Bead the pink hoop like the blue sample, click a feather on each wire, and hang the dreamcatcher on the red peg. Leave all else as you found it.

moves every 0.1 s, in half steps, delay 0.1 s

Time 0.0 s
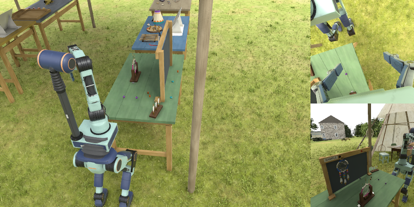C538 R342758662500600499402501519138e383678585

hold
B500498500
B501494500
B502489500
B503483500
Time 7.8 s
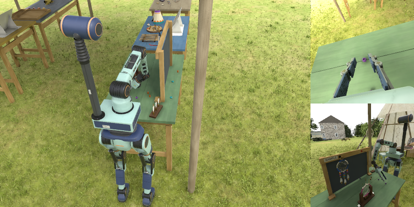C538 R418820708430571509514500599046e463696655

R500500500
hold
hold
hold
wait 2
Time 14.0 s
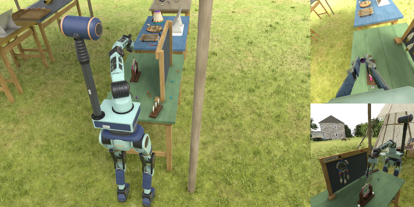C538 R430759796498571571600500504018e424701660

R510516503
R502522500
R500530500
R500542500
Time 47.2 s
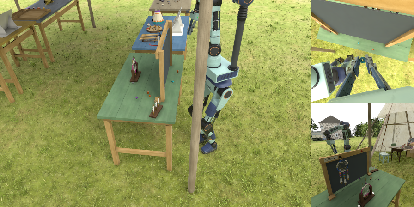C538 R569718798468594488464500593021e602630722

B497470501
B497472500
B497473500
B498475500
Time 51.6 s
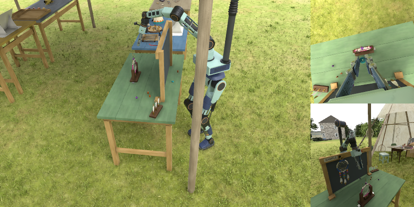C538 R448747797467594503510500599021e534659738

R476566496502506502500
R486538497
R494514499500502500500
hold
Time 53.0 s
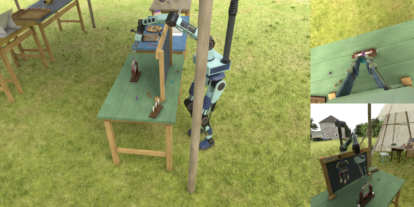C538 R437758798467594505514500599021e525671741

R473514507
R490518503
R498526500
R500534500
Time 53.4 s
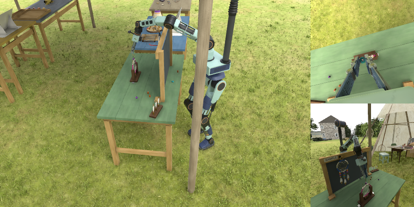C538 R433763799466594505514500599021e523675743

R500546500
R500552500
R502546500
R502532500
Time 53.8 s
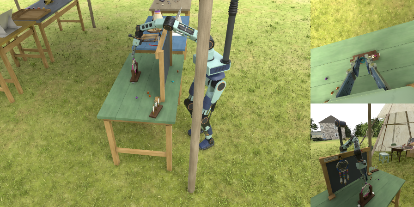C538 R433773799466594505514500599021e521678743

R502516500
hold
hold
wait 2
R498500500500500500510
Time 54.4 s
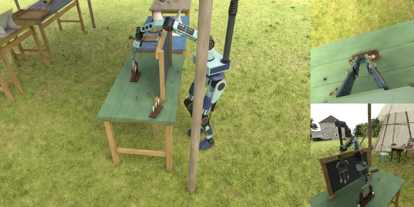C538 R433775799466594505514500599021e521679743

R498500500500500500506
hold
hold
hold
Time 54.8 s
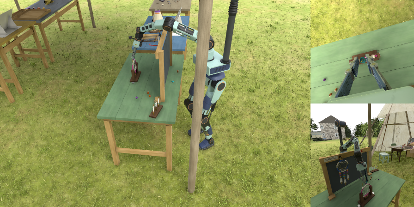C538 R433775799466594505514500599027e521679744

hold
R500464500
R502426500
R512404501
R526406505498498498519
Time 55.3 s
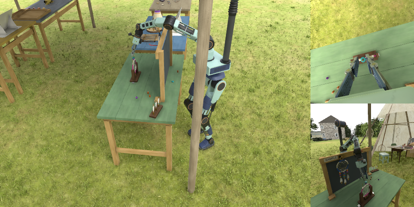C538 R434762799466594505514500599027e524673743

R545414509498496498500
R563418514500494498500
R573420516500494496500e545442493
R573422516498494496500e545448495
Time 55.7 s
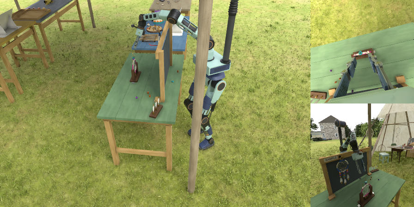C538 R446743802467594504510500599046e533660742

R573424516498492496500
R575424516498492496500
R577422516498494496500
R575424516498494496500
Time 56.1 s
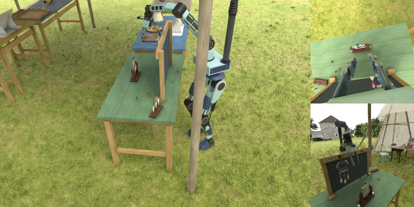C538 R462726806468595501506501600046e545649742

R573424516498494496500
R575424518498494496500
R575424516498494496500
R575426516498494496500
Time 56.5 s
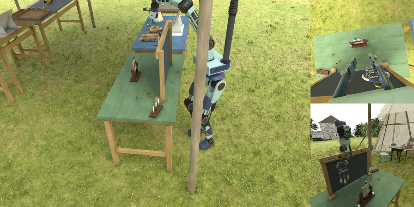C538 R479710810470595499501501600046e557641743

R581438514
R587452515498498498500
R597472514496498500500
R605488513494500501500
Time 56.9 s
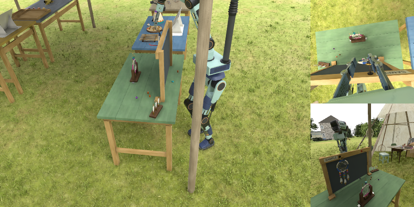C538 R498699813470595497499503600046e570635744

R607496511494502503500
R606498509496504504500
R604500509496504502500
R599504510494504501500
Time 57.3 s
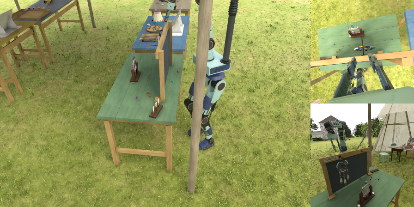C538 R521699816467594494501507600046e591630745

R584528509494502501500
R562554506496502502500
R538582504
R522592502500502502500
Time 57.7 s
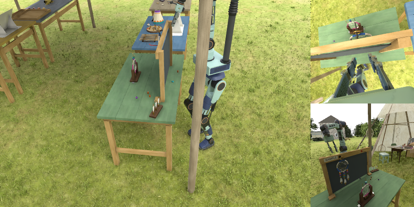C538 R535710817465593491502510599046e599629746

R510560501
R504520500
hold
hold
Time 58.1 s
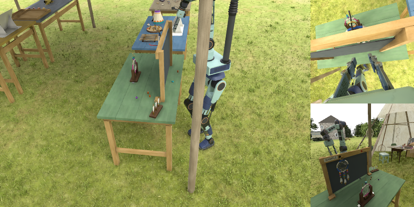C538 R536718817464593492503510599046e598629746

hold
hold
R506546501
R514592501500500502500
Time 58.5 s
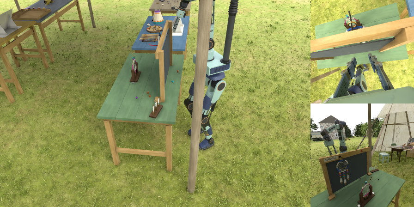C538 R537721817464593492503510599046e596629746

R518612502498502502500
R520610504498502502500
R520606502500502502500
R520608502500502504500
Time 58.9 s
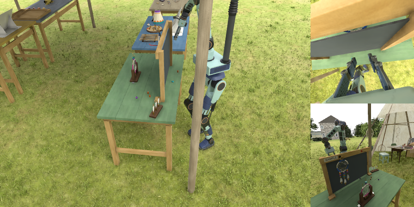C538 R540745818462592491504512599046e577633751

R520606502
R520608502500502502500e432542559
R518608500500502502500e437548566
R516606500e448552573
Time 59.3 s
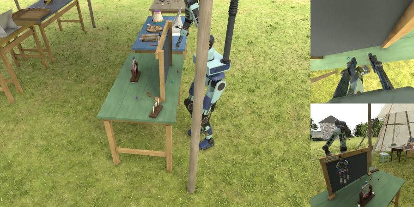C538 R544768818459591490504513599046e562642764

R518606500502500502500e454558576
R516606498
R513608495504498496500
R507604493509496489500
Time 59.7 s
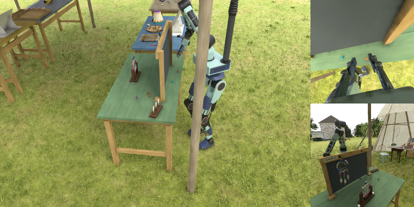C538 R547792818459591491503511599046e552656781

R505604490512492483500
R503604488512490481500
R501588490512492483500
R501570490509494487500
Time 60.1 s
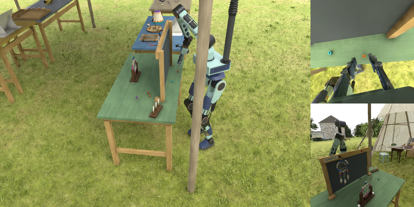C538 R548814816471596496498503600046e541671785

R501540494507498493500
R500516500
R500502500
hold
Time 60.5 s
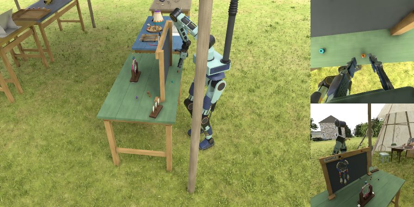C538 R548820816474596499497500600046e538675785

hold
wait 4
R496520504500498500485
R491538505
R491544505
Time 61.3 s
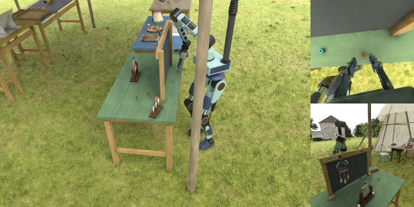C538 R547822816474597499496500600039e536679787

R494540503
R496528502
R498518500
hold
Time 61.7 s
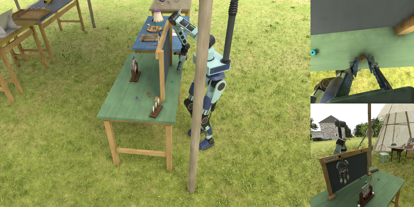C538 R546830817474596499496500600031e535685789

hold
hold
R500500500500500500479
hold
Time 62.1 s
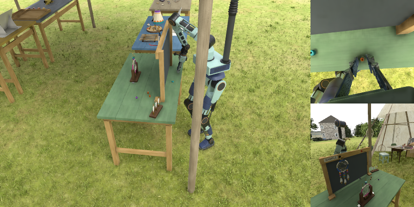C538 R546830817474596499496500600028e535685789

hold
hold
R500500500500500498494
hold
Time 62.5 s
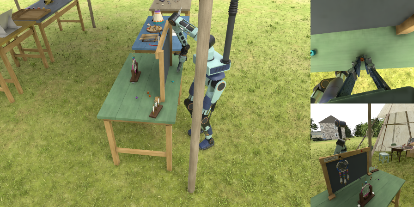C538 R546831817474597499496500600014e534685789

R500500500500500500494
hold
hold
R500462500
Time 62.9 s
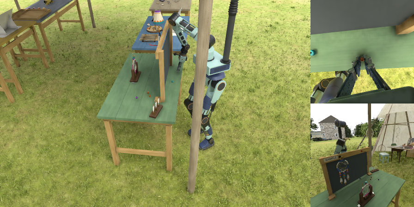C538 R546831817474597499496500600014e534685789

R498424500498502500500e519430470
R498400498496502502500e528410459
R498394498
R498392498496500500500
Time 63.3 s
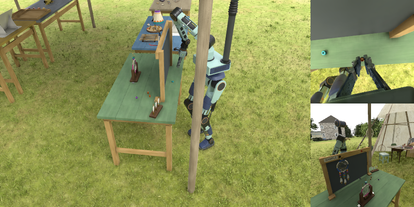C538 R545811816473596498497501600014e541667781

R496392498494500499500
R496390500494502501500
R496390498
R496388498494500499500
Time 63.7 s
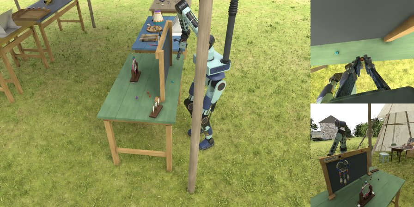C538 R545787816473596495498504600014e552650767

R496390498494500499500e545448434
R496388500494500501500
R496392496494500501500
R496390498
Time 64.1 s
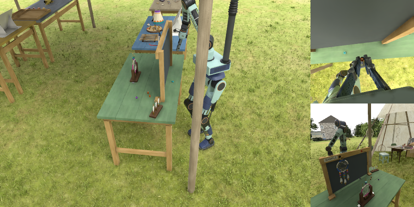C538 R544763815472596492499508600014e564639754

R494390497496502500500
R494388497494502501500
R496388498494500501500
R496386498494500501500
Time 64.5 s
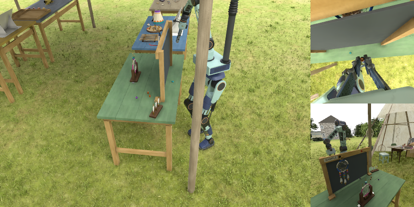C538 R544739814472595489500511599014e582631746

R492388495
R483394494498500498500
R470400495503498494500
R450404493507496489500
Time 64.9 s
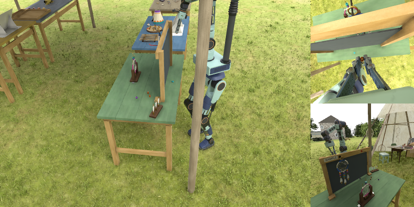C538 R541716813474596489500511599014e603630748

R437412491512494485500
R427418490514492483500
R423428490512490483500
R417458487509490487500
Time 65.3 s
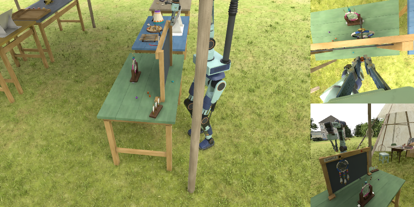C538 R527698812486599497495502600014e589630743

R415486487507490493500
R444500492
R482500498
hold
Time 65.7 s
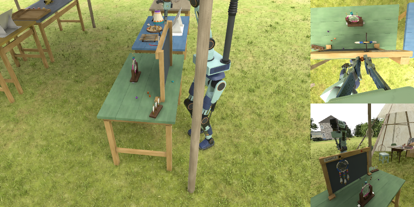C538 R515696810489599500491499600014e576633741

hold
R455516491502494498500
R413532483502490498500
R394542479502488498500
